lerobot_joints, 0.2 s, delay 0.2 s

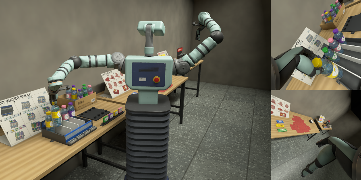R joints 7 130 23 86 152 -94 41, 379 -408 613, 0 0 -100, 100 0 0, 81, tips 13 -10 103, 18 89 104, 3 90 105. L joints 139 128 54 77 -22 -131 -88, -268 605 240, 0 0 -100, -72 -69 0, 21, tips 13 -21 104, 18 -56 105, 3 -53 105. Torso joints 375. Base. Camera -1565 -8 759, 95 6 -30, 7 -100 0
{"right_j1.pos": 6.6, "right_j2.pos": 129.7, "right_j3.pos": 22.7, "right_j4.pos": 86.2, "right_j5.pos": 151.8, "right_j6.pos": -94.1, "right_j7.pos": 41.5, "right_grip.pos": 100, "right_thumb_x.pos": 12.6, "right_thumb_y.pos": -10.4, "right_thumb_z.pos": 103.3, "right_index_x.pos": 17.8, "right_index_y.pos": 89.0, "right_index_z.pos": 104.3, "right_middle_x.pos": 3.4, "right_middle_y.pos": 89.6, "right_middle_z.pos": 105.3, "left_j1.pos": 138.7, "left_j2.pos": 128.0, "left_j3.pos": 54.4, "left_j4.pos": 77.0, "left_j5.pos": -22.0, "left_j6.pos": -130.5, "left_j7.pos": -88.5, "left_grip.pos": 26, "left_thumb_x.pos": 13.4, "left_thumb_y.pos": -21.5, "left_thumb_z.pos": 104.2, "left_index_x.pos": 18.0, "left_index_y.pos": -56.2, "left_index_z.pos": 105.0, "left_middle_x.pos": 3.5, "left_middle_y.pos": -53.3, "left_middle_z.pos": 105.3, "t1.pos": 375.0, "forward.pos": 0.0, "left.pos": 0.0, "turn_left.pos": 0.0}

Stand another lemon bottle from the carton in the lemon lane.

{"right_j1.pos": 6.6, "right_j2.pos": 129.7, "right_j3.pos": 22.7, "right_j4.pos": 86.2, "right_j5.pos": 151.8, "right_j6.pos": -94.0, "right_j7.pos": 41.4, "right_grip.pos": 100, "right_thumb_x.pos": 12.6, "right_thumb_y.pos": -10.3, "right_thumb_z.pos": 103.3, "right_index_x.pos": 17.8, "right_index_y.pos": 89.0, "right_index_z.pos": 104.3, "right_middle_x.pos": 3.4, "right_middle_y.pos": 89.6, "right_middle_z.pos": 105.3, "left_j1.pos": 133.8, "left_j2.pos": 131.5, "left_j3.pos": 57.7, "left_j4.pos": 67.0, "left_j5.pos": -19.9, "left_j6.pos": -140.5, "left_j7.pos": -89.9, "left_grip.pos": 7, "left_thumb_x.pos": 13.3, "left_thumb_y.pos": -28.2, "left_thumb_z.pos": 102.6, "left_index_x.pos": 17.7, "left_index_y.pos": -52.9, "left_index_z.pos": 104.3, "left_middle_x.pos": 3.8, "left_middle_y.pos": -50.5, "left_middle_z.pos": 104.4, "t1.pos": 375.0, "forward.pos": 0.0, "left.pos": 0.1, "turn_left.pos": 0.0}
